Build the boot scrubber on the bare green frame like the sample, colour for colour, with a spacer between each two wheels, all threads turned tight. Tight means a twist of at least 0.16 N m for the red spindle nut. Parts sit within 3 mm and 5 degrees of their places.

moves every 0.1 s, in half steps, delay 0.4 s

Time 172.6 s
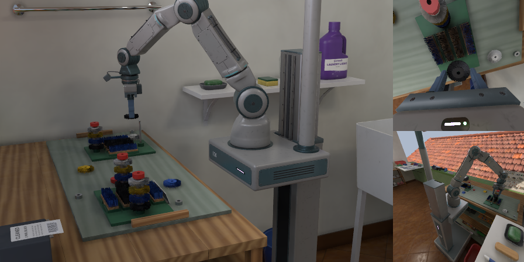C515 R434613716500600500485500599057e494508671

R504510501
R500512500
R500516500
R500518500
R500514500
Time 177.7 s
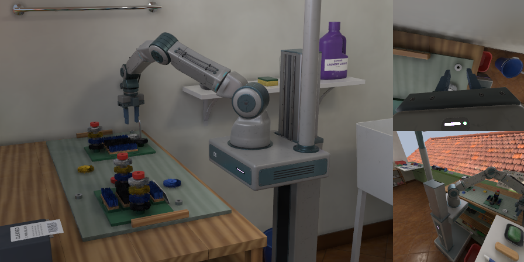C515 R424636778497600504581500559039e468546704

hold
R501522498
R501544498
R501554498
R500546500
R502528501
hold
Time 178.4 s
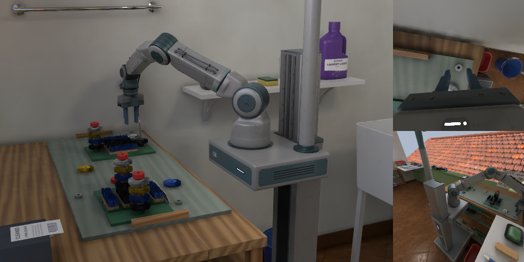C515 R424637778497600504581500559039e468547704

R500500500
R501498498500500500461
hold
hold
hold
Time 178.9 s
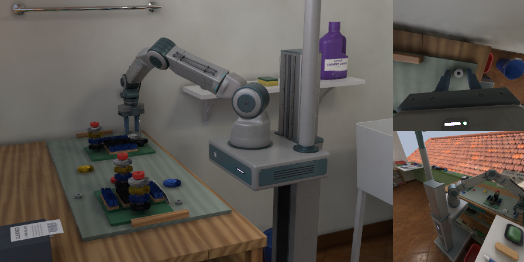C515 R424646778497600504581500559039e466551705

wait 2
R502476486500498500500
R506452471500496500500
R514434442500492500500e513434445
R524434419498488499500e519422431
R526436405498486499500
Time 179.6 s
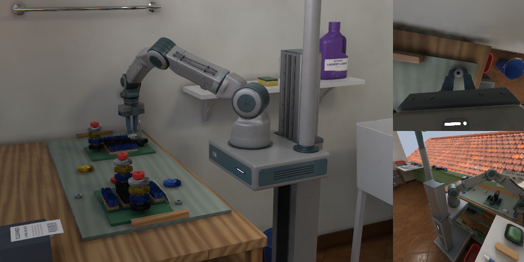C515 R425646778497600504581500559021e466551705

R527438402500484500500
R527442400501484498500
R526444397501482498500
R526446397499484498500
R526448397498484499500
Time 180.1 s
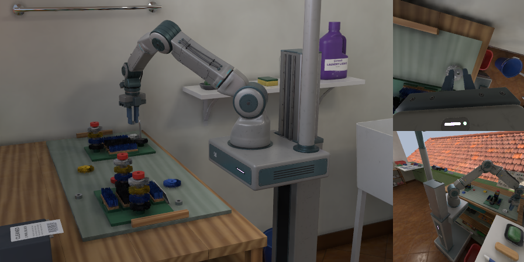C515 R429631760496600504575501566021e470535692

R526450397500484500500
R525456399500486500500
R521472415500490500500
R516492440
R506506471499498498500
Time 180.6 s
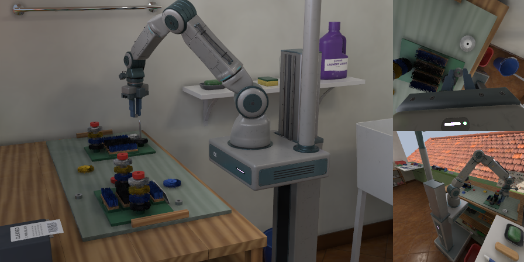C515 R435617734496600503565500576021e484516674

R500510492
R498508499
R498504501
hold
hold
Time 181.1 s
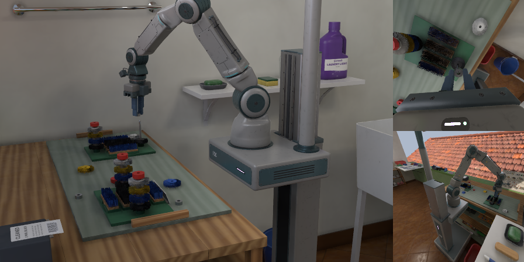C515 R439613719496600503560500580021e495508665

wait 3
R510504494
R518506486
R516508486
R506508491
R501510498
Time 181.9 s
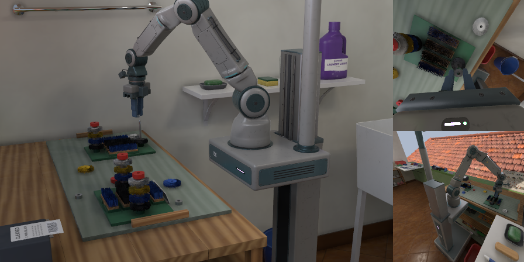C515 R438614719496600503560500580021e494508665

R500512500
R502516501
R500520500
R500514500
hold
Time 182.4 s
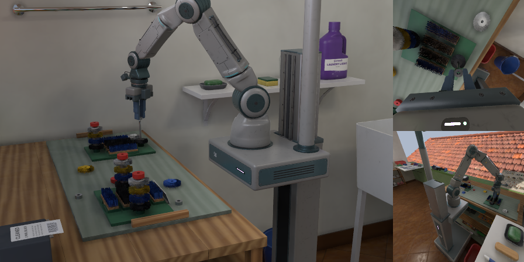C515 R441616717497600503560500580021e495507664

hold
R500524500
R500548500e473520501
R500568500e462528504
R500568500e462528508
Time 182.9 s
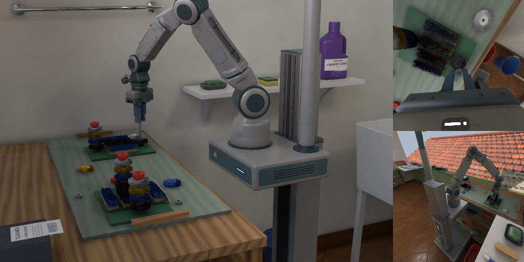C515 R441619717496600503560500580021e494508665

R500560500e468524512
R499544502499500502511e476518510
R500524500
hold
hold
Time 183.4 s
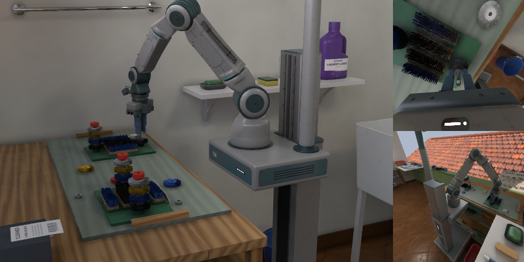C515 R441632717497600503560500580021e487513666

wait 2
R500472500
R501440498500498500505
R501408496500496500500
R504394493500492500512
R506386487501490498500
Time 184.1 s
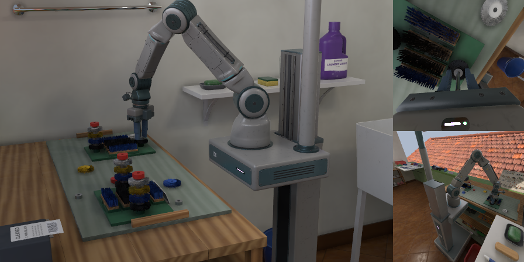C515 R441637717496600503560500580032e484516667

R508386477501488498514
R514394462501486498500
R519404447498486499510
R527426424499484498500
R533450408499484498500
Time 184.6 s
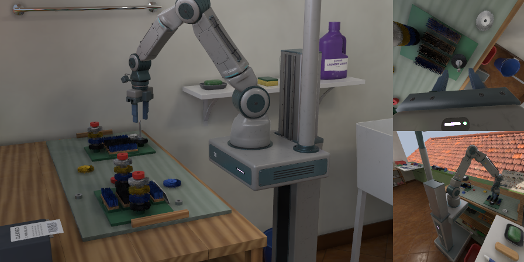C515 R442615715496600503556500583049e497506664

R537480394501484498500
R540500393498484499500
R540518393498484499500
R537530394499484498500
R537538394499484498500
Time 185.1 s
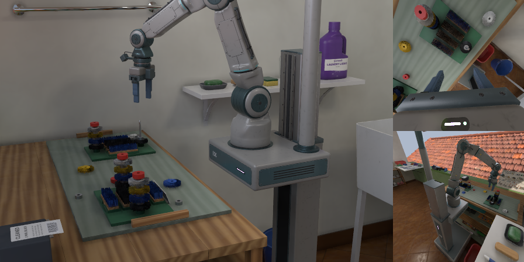C515 R447594700497600502545500589073e519497663

R537542396499484498500
R538546398498484499500
R538548400498482499500
R536552400499482498500
R535554402499484498500
